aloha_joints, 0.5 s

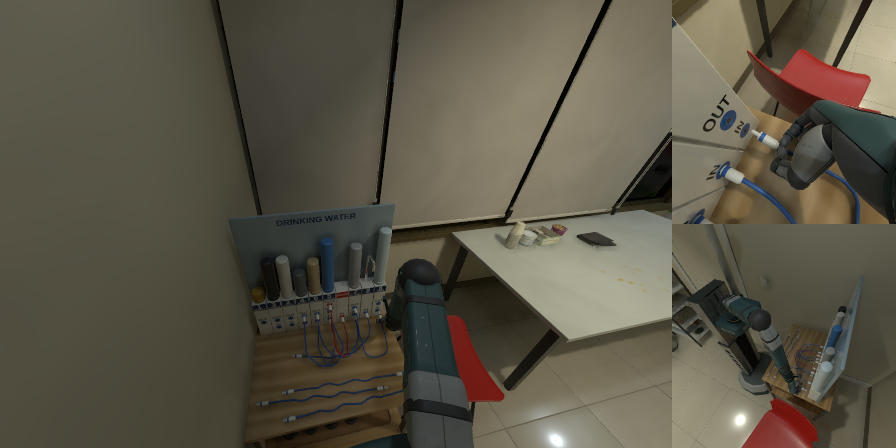R joints 20 69 97 -13 85, 605 -165 831, 51 45 -73, 3 -86 -51, 0, tips 18 35 106, 19 51 108, 7 45 63. Torso joints 802. Camera 28 156 1775, 83 -16 -54, -19 -98 0
[0.355, 1.211, 1.689, -0.227, 1.492, 0.00, 0.018, 0.035, 0.106, 0.019, 0.051, 0.108, 0.007, 0.045, 0.063, 0.802]

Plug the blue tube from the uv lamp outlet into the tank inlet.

[0.357, 1.209, 1.621, -0.076, 1.420, 0.00, 0.019, 0.043, 0.102, 0.021, 0.043, 0.103, 0.007, 0.045, 0.062, 0.802]
